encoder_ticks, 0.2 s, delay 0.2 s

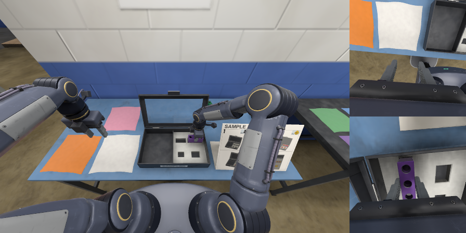R joints -6 43 4 104 -35 42 127, 457 -139 72, 0 0 -100, -100 0 0, 32. L joints 16 -9 10 107 -18 81 -3, 316 322 332, 0 0 -100, 1 -100 0, 50. Torso joints 587. Base. Head 0 49. Camera 51 0 748, 66 0 -75, 0 -100 0
1979,2537,2089,3232,1655,2522,3491,32,2233,1940,2158,3264,1838,2964,2009,50,587,0,0,2048,2048,2603

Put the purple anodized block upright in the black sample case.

1978,2542,2086,3232,1653,2517,3493,1,2233,1940,2158,3264,1838,2964,2009,50,587,0,0,2048,2047,2603
